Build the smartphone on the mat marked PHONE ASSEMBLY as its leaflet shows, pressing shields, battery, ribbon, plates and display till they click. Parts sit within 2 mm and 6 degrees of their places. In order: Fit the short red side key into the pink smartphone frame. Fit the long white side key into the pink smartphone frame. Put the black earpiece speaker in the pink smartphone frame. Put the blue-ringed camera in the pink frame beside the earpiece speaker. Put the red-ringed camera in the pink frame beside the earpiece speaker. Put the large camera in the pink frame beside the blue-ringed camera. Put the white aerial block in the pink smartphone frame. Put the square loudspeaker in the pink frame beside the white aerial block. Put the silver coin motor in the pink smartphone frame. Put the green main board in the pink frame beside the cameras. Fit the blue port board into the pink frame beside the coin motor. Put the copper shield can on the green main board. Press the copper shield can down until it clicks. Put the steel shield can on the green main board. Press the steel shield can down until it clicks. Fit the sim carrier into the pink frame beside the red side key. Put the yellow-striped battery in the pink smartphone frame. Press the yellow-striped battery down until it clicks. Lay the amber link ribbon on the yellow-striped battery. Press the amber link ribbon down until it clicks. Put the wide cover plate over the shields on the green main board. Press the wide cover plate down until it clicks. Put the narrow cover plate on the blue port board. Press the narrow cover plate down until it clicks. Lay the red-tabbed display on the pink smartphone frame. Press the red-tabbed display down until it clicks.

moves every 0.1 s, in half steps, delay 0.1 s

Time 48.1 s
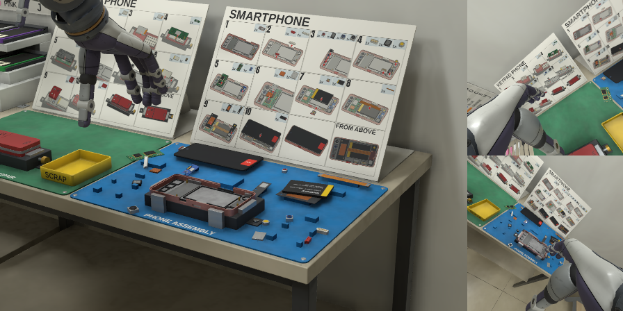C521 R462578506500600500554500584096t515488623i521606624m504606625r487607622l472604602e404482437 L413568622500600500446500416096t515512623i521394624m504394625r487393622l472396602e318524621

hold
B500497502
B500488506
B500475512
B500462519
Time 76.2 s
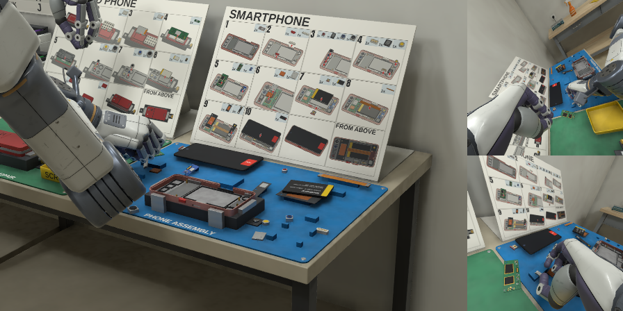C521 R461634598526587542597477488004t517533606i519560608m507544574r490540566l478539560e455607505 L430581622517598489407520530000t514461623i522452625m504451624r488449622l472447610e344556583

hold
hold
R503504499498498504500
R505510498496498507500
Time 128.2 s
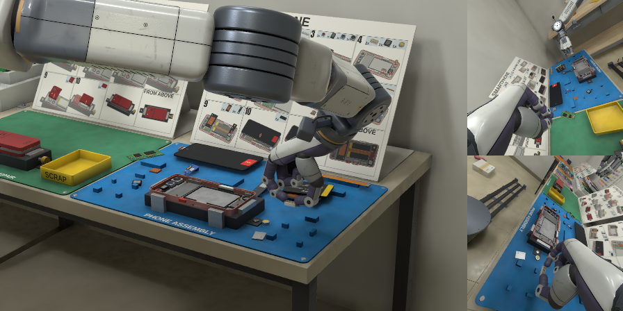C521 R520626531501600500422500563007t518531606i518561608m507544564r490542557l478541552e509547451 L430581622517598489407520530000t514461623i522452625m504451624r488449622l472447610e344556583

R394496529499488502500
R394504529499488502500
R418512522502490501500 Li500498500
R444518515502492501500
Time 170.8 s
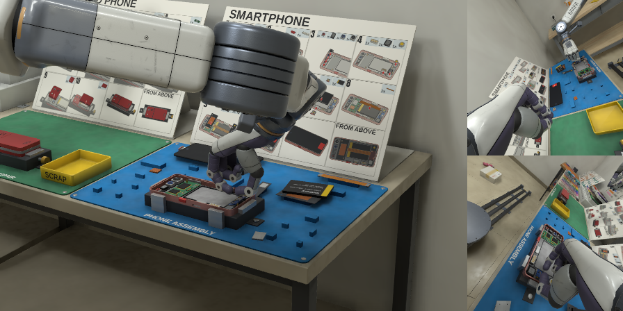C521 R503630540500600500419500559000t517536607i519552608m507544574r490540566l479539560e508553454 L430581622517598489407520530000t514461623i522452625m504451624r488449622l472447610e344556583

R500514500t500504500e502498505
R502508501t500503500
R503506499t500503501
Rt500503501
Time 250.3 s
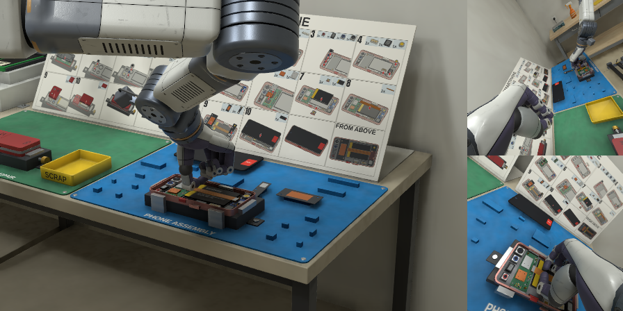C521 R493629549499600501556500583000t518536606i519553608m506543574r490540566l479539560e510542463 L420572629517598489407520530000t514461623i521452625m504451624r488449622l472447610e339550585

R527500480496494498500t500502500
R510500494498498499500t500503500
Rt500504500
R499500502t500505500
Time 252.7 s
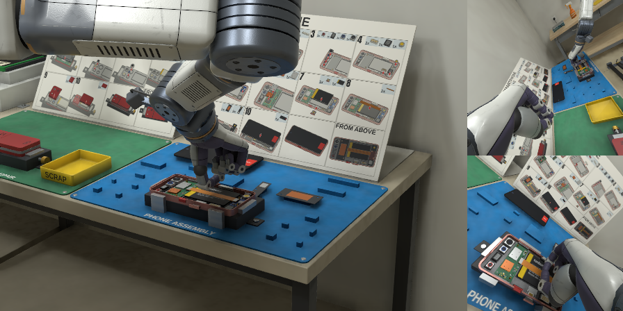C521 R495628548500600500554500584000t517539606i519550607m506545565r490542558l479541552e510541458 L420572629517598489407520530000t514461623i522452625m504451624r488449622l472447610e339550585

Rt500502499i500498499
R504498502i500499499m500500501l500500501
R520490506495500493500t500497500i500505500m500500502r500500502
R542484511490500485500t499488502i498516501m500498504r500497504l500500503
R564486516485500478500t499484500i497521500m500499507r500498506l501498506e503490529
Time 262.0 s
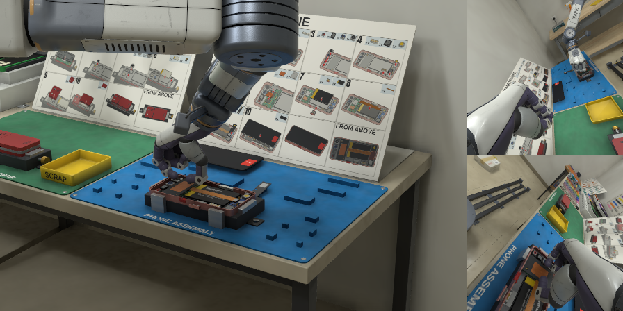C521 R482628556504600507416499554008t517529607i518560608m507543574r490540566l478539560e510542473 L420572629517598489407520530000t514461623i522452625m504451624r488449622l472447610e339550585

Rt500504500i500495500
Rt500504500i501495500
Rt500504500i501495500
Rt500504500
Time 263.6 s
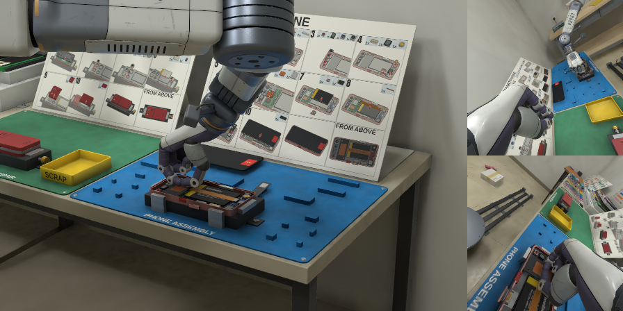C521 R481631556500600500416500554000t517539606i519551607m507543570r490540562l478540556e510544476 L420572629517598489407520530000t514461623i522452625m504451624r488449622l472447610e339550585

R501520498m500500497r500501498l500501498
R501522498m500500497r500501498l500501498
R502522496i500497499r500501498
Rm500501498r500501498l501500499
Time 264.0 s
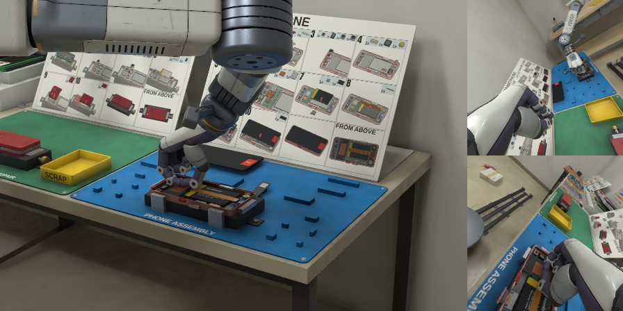C521 R481632557500600500416499554000t518539605i520550606m507544566r490542559l478541554e510545476 L420572628517598489407520530000t514461623i522452625m504451624r488449622l472447610e339550585

R502512496 Li500497500
R504502497l500500499
R504494497
R503488499
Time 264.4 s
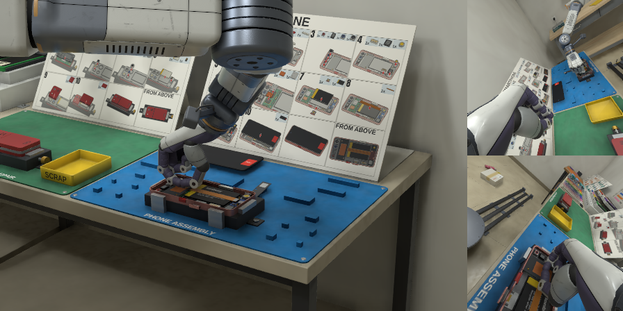C521 R481632556500600500416500554000t518540606i519550607m507545565r490542558l478541552e510544475 L420572629517598489407520530000t514461623i521452625m504451624r488449622l472447610e339550585

R500480500
R498480499
R500488500
hold
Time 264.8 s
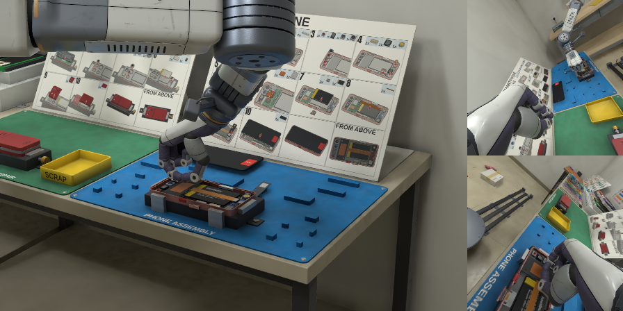C521 R482628556500600500416500554000t518540606i519550607m507545565r490542558l478541552e510543474 L420572629517598489407520530000t514461623i521452625m504451624r488449622l472447610e339550585

hold
Rt500502499i500498499
R500500500503500499500m500500501r500500501l501500501
R512492502507500495500t500498500i500503500m500500502r500500502
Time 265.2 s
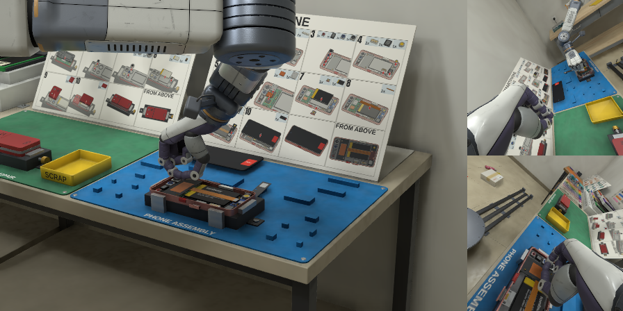C521 R482628556500600500416500554000t517539606i519550607m507545565r490542558l478541552e510543474 L420572629517598489407520530000t514461623i521452625m504451624r488449622l472447610e339550585

R529484504514502491500t500493501i499511501m499499506l501498503
R546486507524502485500t500489501i498515500m499499504r500497504l500499503
R555492507530502482500t500490501r500498504
R562498508534502480500i499506500m500500502r500498504l500500502
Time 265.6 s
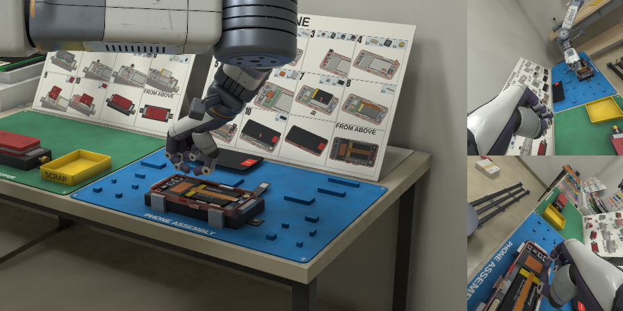C521 R489625558508599513417500555007t517531607i518563608m506544570r490540561l479540555e510543467 L420572629517598489407520530000t514461623i521452625m504451624r488449622l472447610e339550585

R563502509534502480500t500498499r500500502
R562508511534502480500m500500504r500500502l500500502
R560514512533502481500r500500502
R561522510533502481500r500500502l500500502
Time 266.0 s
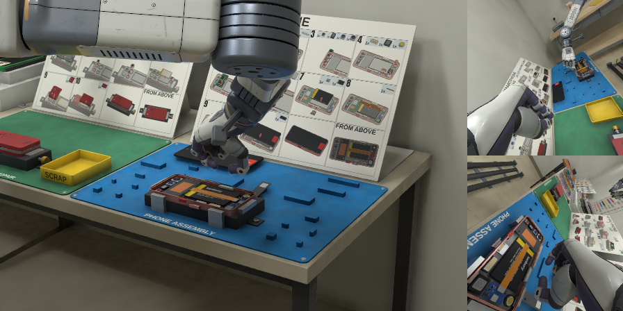C521 R503626561523590537417498556012t517528606i517566608m506544573r490540565l478540558e510544460 L420572629517598489407520530000t514461623i521452625m504451624r488449622l472447610e339550585

R556530510531502480500i500499500
R540536506521502486500
R523538503512500491500l501499501
R508526502
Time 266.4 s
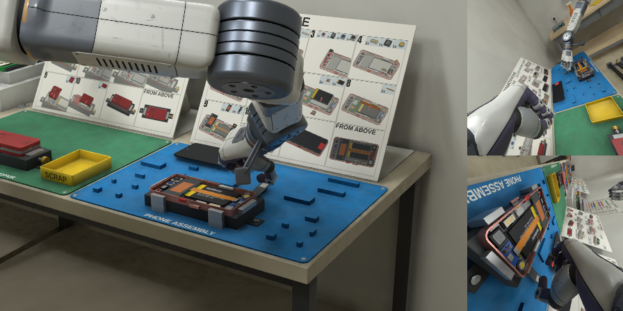C521 R514633563533578552418497557012t517528606i517566608m506544574r490540566l478539559e509550459 L420572629517598489407520530000t514461623i521452625m504451624r488449622l472447610e339550585

hold
R500500500
hold
hold
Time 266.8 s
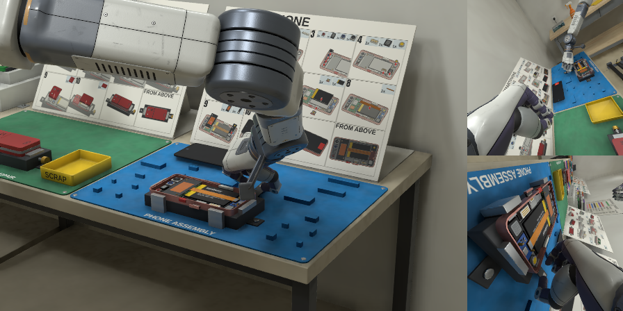C521 R514634564534578553417497556012t517528606i517566608m506544574r490540566l479539560e509551459 L420572629517598489407520530000t514461623i521452625m504451624r488449622l472447610e339550585

R498504499
R496510498501500498500
R496510500
R497508501
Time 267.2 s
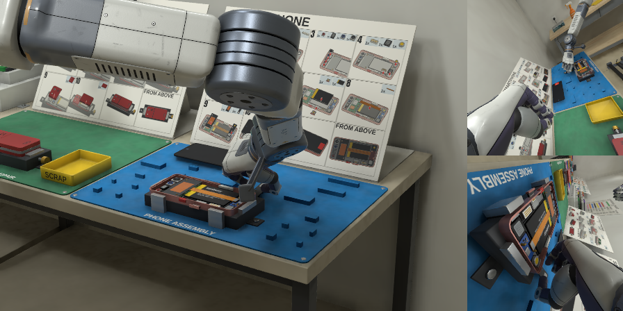C521 R514636563534577553417498556012t517528606i517566608m506544574r490540566l479539560e509552459 L420572629517598489407520530000t514461623i521452625m504451624r488449622l472447610e339550585

R500508500e497512496
Re497514496
R500504500
hold
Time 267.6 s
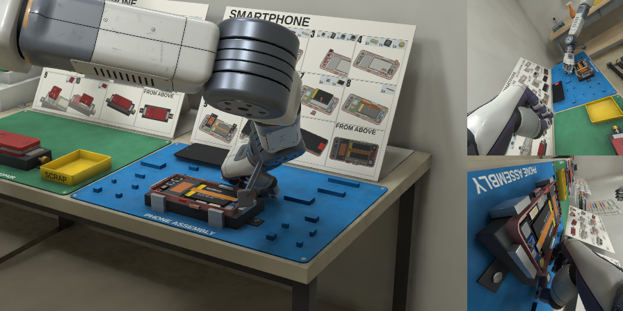C521 R514637563534577553418498556012t517528606i517566608m506544574r490540566l479539560e509554459 L420572629517598489407520530000t514461623i521452625m504451624r488449622l472447610e339550585

hold
Rt500505500i500495500
hold
Ri501495500
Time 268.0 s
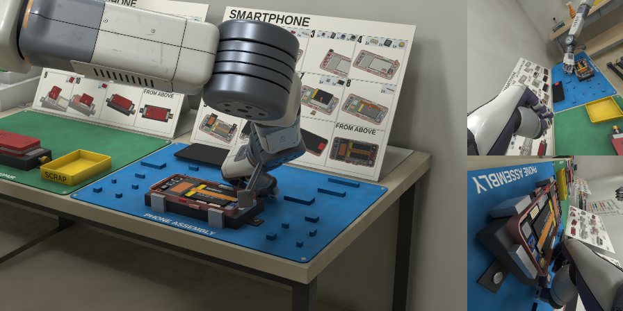C521 R514637564534577553417498556006t517532606i518562608m506544574r490540566l479539560e509554459 L420572629517598489407520530000t514461623i521452625m504451624r488449622l472447610e339550585

Ri501495500
Rt500501500i501495500
Rt500498500i500498499
Rt500501498i500497497m500500498r500501498l500500498
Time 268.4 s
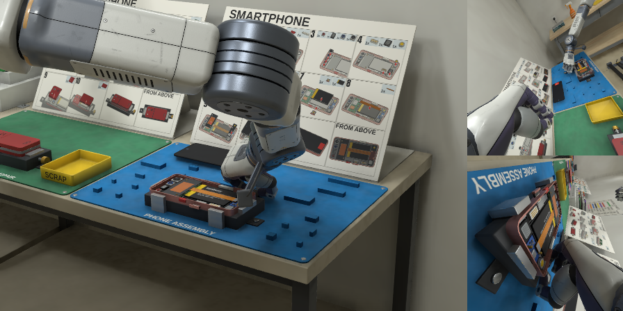C521 R514637564534577553417498556005t517531607i518560609m506544574r490540566l479539560e509554459 L420572629517598489407520530000t514461623i521452625m504451624r488449622l472447610e339550585

Rt500502498m500500497r500500497
Rt501505498i501496498m500500497r500500497l501500497
Rm500500497r500500497
Rt500503499m500500497r500500497l501501497
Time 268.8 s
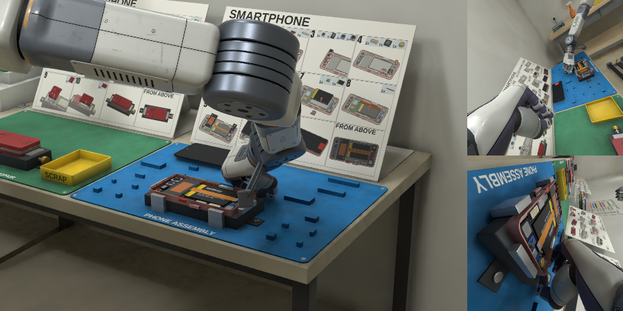C521 R514637563534577553417498556005t518532606i518560608m506544570r490540563l479539557e509554459 L420572629517598489407520530000t514461623i521452625m504451624r488449622l472447610e339550585

R500496500m500500497r500500497
R500492500
R500488500t500503498m500500497r500501498l500500498
R500486500
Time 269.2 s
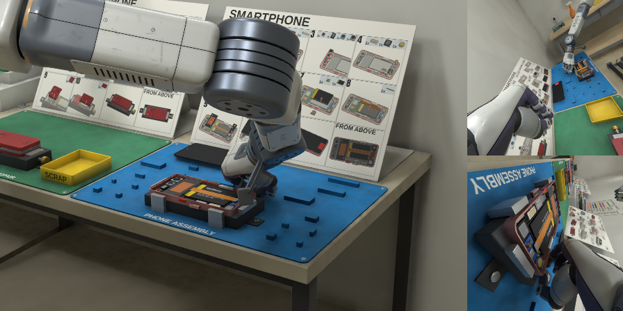C521 R514635563534577553417498556005t518532607i518560608m506544567r491540560l479540554e509553458 L420572629517598489407520530000t514461623i521452625m504451624r488449622l472447610e339550585

R500490500
Rm500501499r499501498l500501499
hold
Li500498500
Re498506495
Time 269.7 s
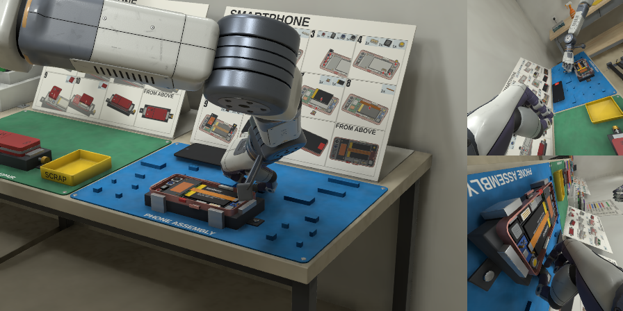C521 R514634563534577553417498556005t518532607i518560608m506545565r490541558l479541552e509552458 L420572629517598489407520530000t514461623i521452625m504451624r488449622l472447610e339550585

hold
Re496516491
Re494524490
Re494522490
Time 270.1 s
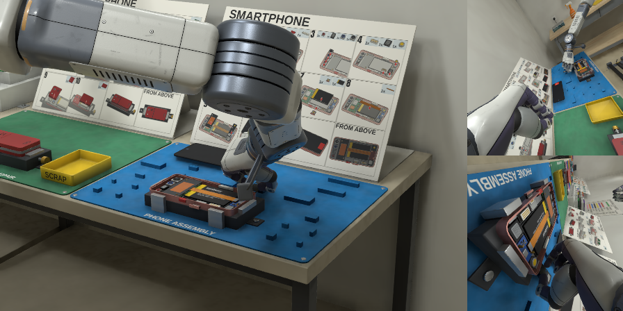C521 R514634563534577553417498556005t518532607i518560608m506545565r490541558l479541552e508556456 L420572629517598489407520530000t514461623i521452625m504451624r488449622l472447610e339550585

Re494520490
Re492524489
Re491528488 Li501498500
Re491526488
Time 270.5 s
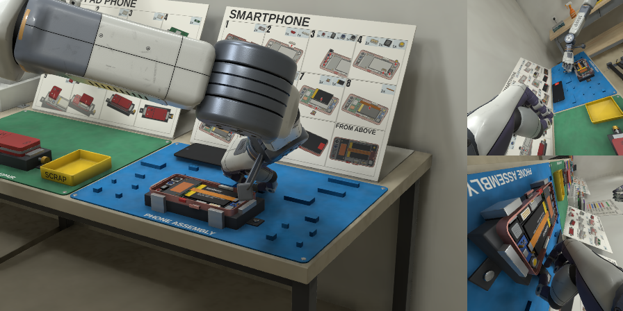C521 R514634563534577553417498556005t518532607i518560608m506545565r490541558l479541552e506561454 L420572629517598489407520530000t514461623i521452625m504451624r488449622l472447610e339550585

Re490528490
Re488530489 Li500498500
Re487532491
Re484538491
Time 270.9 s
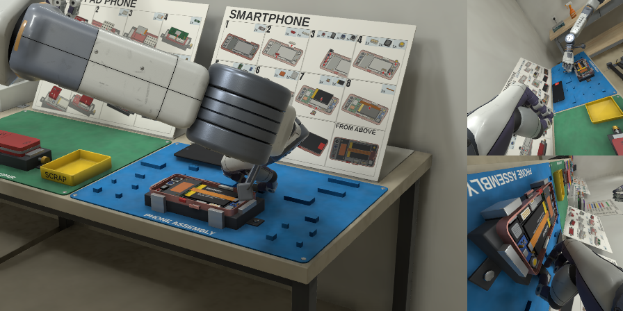C521 R514634563534577553417498556005t518532607i518560608m506545565r490541558l479541552e504567452 L420572629517598489407520530000t514461623i521452625m504451624r488449622l472447610e339550585

Re481542490
Re477546492
Re473550495
R500488500e473546495
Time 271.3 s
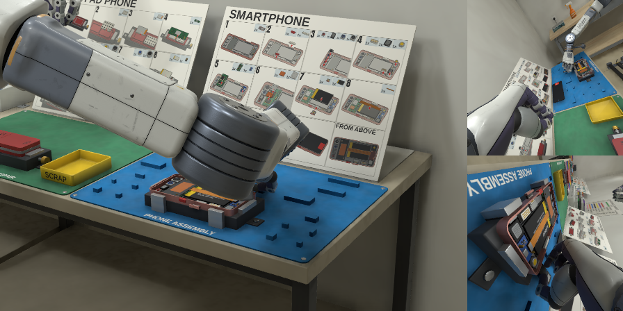C521 R514634563534577553417497556005t518532607i518560608m506545565r490541558l479541552e499577450 L420572629517598489407520530000t514461623i521452625m504451624r488449622l472447610e339550585

R500448500e494508490
R500424500499504502500e514472487
R500446496499514511500
R498482492499524522500
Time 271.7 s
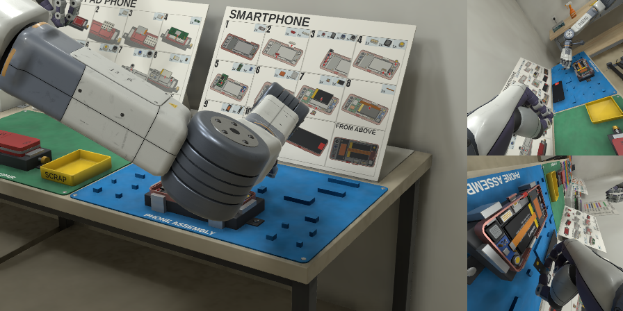C521 R514623563534579552420495560005t518532607i518560608m506545565r490541558l479541552e499575447 L420572629517598489407520530000t514461623i521452625m504451624r488449622l472447610e339550585

R497498489499534531500
R497498489500544534500
R495498488499548536500
R493498487499548536500
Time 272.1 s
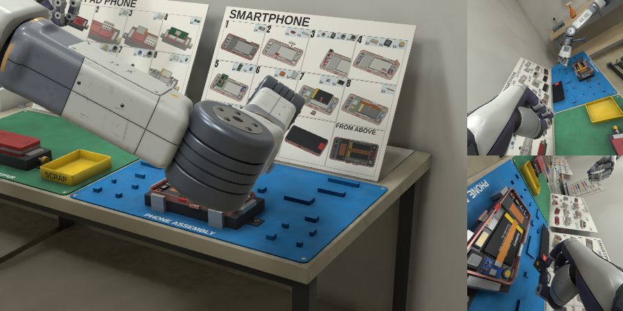C521 R513623561529586543441481578005t518532607i518560608m506545565r490541558l479541552e500571443 L420572629517598489407520530000t514461623i521452625m504451624r488449622l472447610e339550585

R493498487498548533500
R494500486495550531500e499490486
R495500488493550530500e483528486
R495500488493552530500
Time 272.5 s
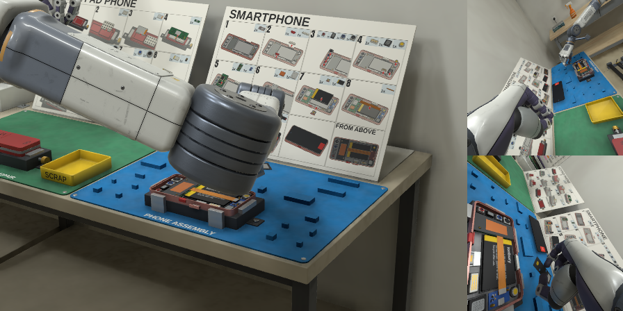C521 R511623557520593530483473595005t518532607i518560608m506545565r490541558l479541552e499570440 L420572629517598489407520530000t514461623i521452625m504451624r488449622l472447610e339550585

R498498487492554528500
R498498487489554524500
R498500487489556521500 Li501497500
R497500489488556518500
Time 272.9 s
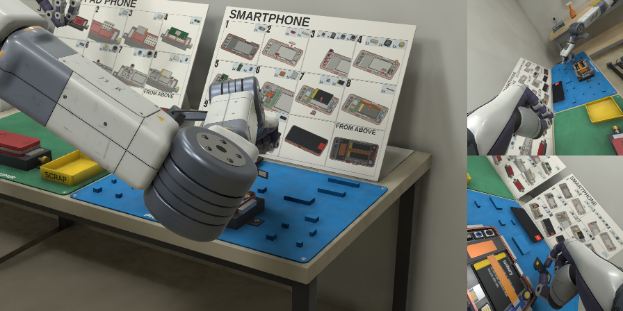C521 R510623554512598519521479596005t518532607i518560608m506545565r490541558l479541552e492584440 L420572629517598489407520530000t514461623i521452625m504451624r488449622l472447610e339550585

R495500488486556517500
R495500488484554517500
R495502488483554516500
R495502488482554513500
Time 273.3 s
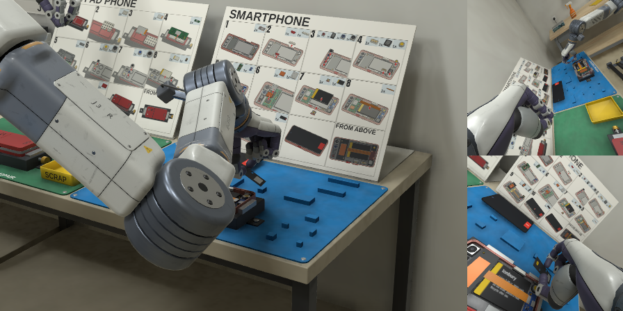C521 R509623551504600505560493580005t518532607i518560608m506545565r490541558l479541552e487593448 L420572629517598489407520530000t514461623i522452625m504451624r488449622l472447610e339550585

R494502490481554510500e498516558
R494502490479554509500e504508561
R495502488477556508500e499510565 Li500498500
R495504488476554507500
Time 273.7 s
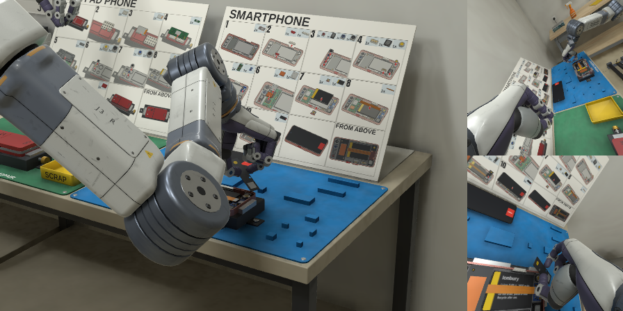C521 R508623547495600492587508549005t518532607i518560608m506545565r490541558l479541552e486597460 L420572629517598489407520530000t514461623i522452625m504451624r488449622l472447610e339550585

R495504488475554505500
R493504492476550503500e510490562
R493504496479540500500e557436537
R497502494482532499500e581398523
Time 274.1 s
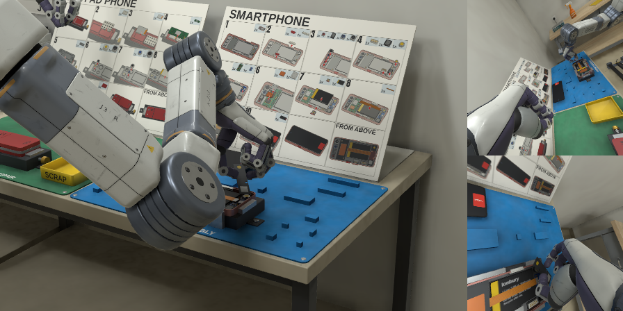C521 R506624545487597479599515507005t518532607i518560608m506545565r490541558l479541552e490593472 L420572629517598489407520530000t514461623i521452625m504451624r488449622l472447610e339550585

R501502489484530500500t499504497i500496499r500501499e571394524
R499504488481532501500e555400537
R499506490479534500500e540408544
R499506490480536499500e527416551
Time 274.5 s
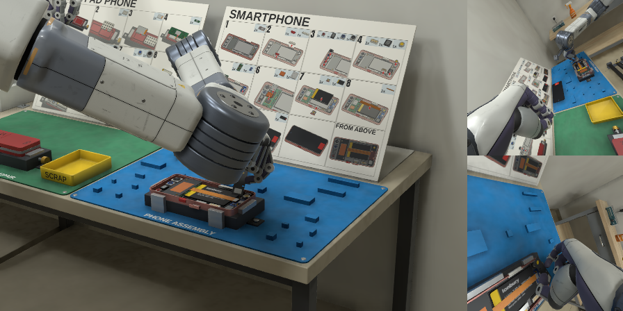C521 R506625543482594471598514485005t518533605i518561609m506545565r490542557l479541552e502571480 L420572628517598489407520530000t514461623i521452625m504451624r488449622l472447610e339550585

R497508489480540496500e516424559
R498510487475542496500t500502499i501494497e505434566
R499512488476538494500e495454563
R499516493480528494500t501502500i501496498e490478549
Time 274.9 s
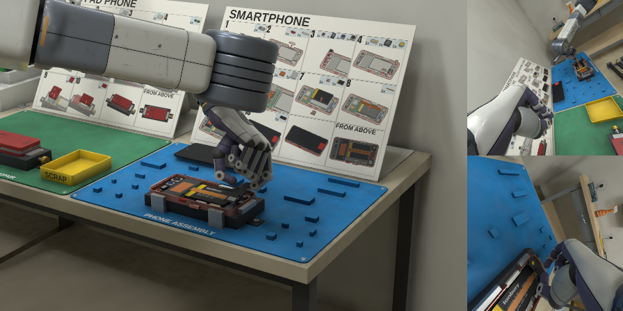C521 R505627540475589462589506455001t517535604i519557607m506545565r490542557l479541552e504558492 L420572629517598489407520530000t514461623i521452625m504451624r488449622l472447610e339550585

R498516495486518497500e490494531
Rt500503502i500497501m500499510r500498509l500498507
hold
Rt499503501i500497501
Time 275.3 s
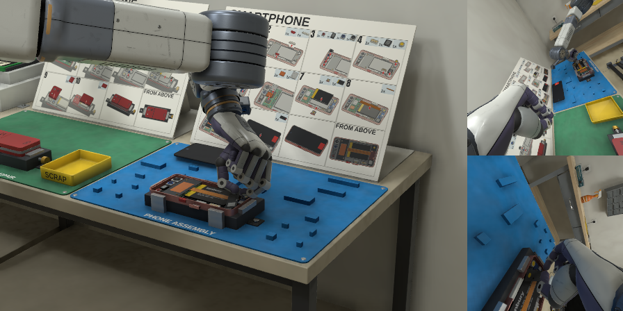C521 R505629539473586458584500445000t518537606i519553607m506543570r490540562l478539556e503557496 L420572629517598489407520530000t514461623i521452625m504451624r488449622l472447610e339550585

R500502500t500504500
Rt500504500
Rt500502500i500499500
Rt500501499i500497499m500500499r500500499l501501499
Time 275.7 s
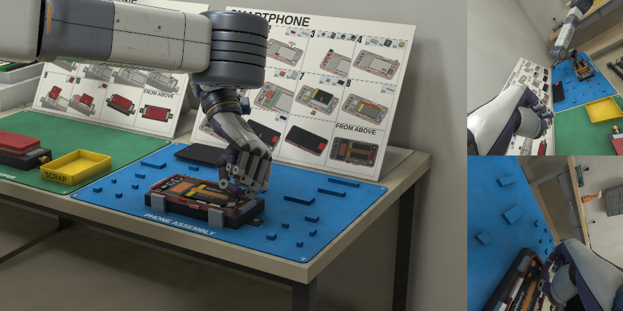C521 R505629539473586458584500446000t517540607i519552608m506543574r490540566l478539559e503557496 L420572629517598489407520530000t514461623i521452625m504451624r488449622l472447610e339550585

R500496500t501502498i501496498m500500497r500500497l501501498
R500492500m500500497l501500497
R500488500m500500497r500500497l500500498e504484502
R500486500t500502499m500500497r500501498l500501498e504480502
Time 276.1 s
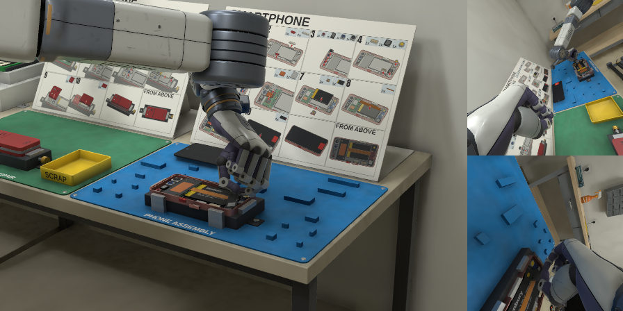C521 R505627539473587458584500446000t518540606i520551608m506543570r490540563l479539556e503556496 L420572629517598489407520530000t514461623i521452625m504451624r488449622l472447610e339550585

R500488500r500501498e503488499
hold
hold
hold
R497500501502490496500t500501499i500499499e502490501
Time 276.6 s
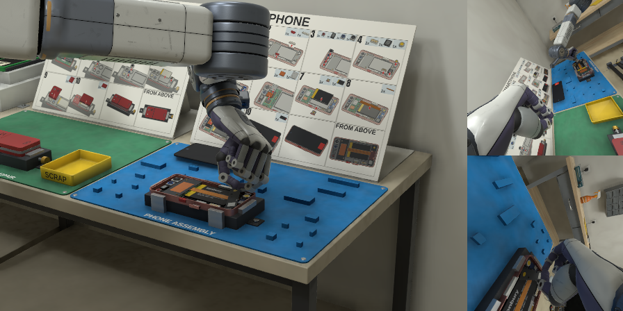C521 R505626539473586458584500446000t518540606i520551608m506543569r490541561l479540555e503554496 L420572629517598489407520530000t514461623i521452625m504451624r488449622l472447610e339550585

R495498502502480492500t500497500i499504500m500500501r500500501l500499501e503478504
R492498502501470489500t500492500i499511500m500499503r500500502l500499503e501468510
R488500505501464489500t500490500i498513500m500500505r500501503l500499504e500466513 Li500497500
R488502505499462490500i499510500r500500502e497470519
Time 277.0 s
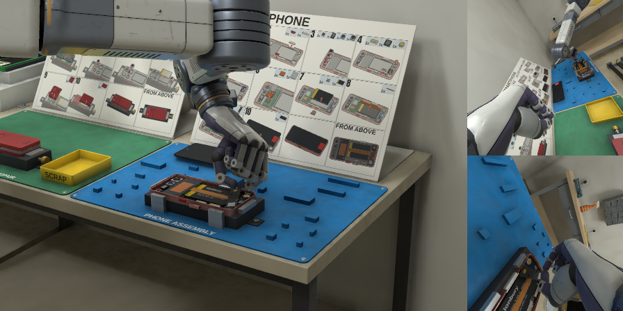C521 R504626539485588455592496461001t517535606i519558608m506543571r490541563l478539557e504548498 L420572629517598489407520530000t514461623i521452625m504451624r488449622l472447610e339550585

R491504504497464489500i499505500r500500502e496482516
R494506503496470491500
R495508502497478494500r500499501
R497508501i500499500r500499501
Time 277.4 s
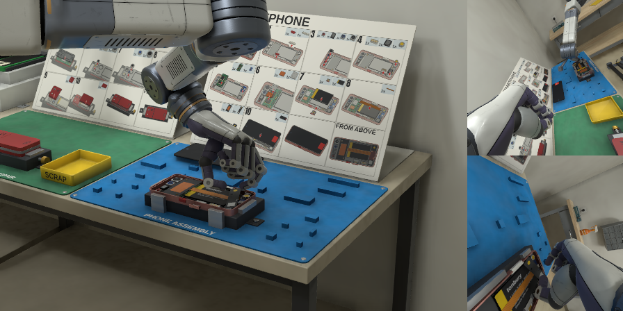C521 R503627540503588452598488484010t517529606i517566608m506543574r490541565l478539559e503546501 L420572629517598489407520530000t514461623i521452625m504451624r488449622l472447610e339550585

hold
R500500500
hold
R500500500
R500506500499500497500
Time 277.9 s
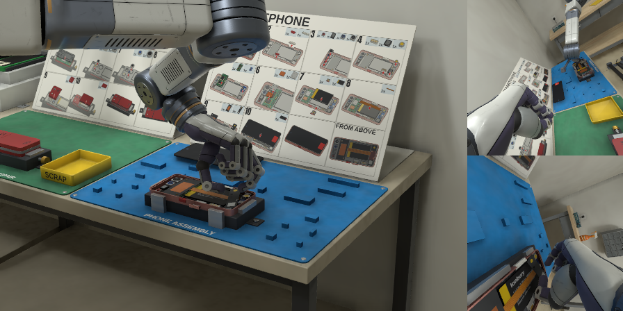C521 R502628540505587452598487487010t517529606i518565608m506543574r490540566l478539559e503546501 L420572629517598489407520530000t514461623i521452625m504451624r488449622l472447610e339550585

R501510498500498496500
R503512499
R503510499
R500508500
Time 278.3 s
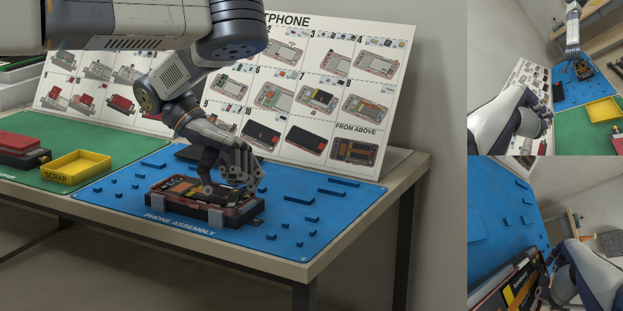C521 R503630540507587452598485488010t517529606i518565608m506543574r490540566l478539559e502548501 L420572629517598489407520530000t514461623i521452625m504451624r488449622l472447610e339550585

R500506500
hold
hold
Rt500505500i500495500
hold
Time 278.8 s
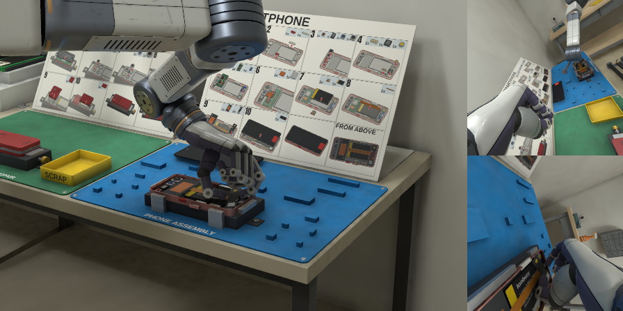C521 R503631540507587452598486488010t517529606i518565608m506543574r490540566l478539559e502548502 L420572629517598489407520530000t514461623i521452625m504451624r488449622l472447610e339550585

Ri501495500
Ri501495500
Rt501499500i501498499
Rt501501498i501496497m500500497r500500498l501500498
